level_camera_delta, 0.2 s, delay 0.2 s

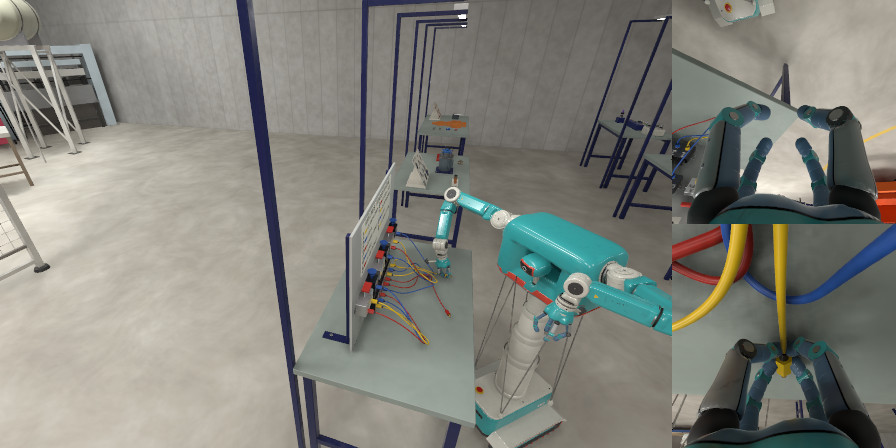R 615 1218 1560, 22 97 -6, 83 -16 54, 12, tips 0 -9 120, 9 0 121, 0 17 121, -17 0 122. L 721 911 829, -20 98 -3, 82 15 -56, 44, tips 0 28 123, 29 0 123, 0 -29 123, -29 0 123. Base. Camera 1230, -1 48 88, 100 2 0

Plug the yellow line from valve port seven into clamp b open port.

R501484501500500500488t500520485i469500474m500467476r533500475 L500500500500500500501t500500500i500500500m500500500r500500500 B500500500
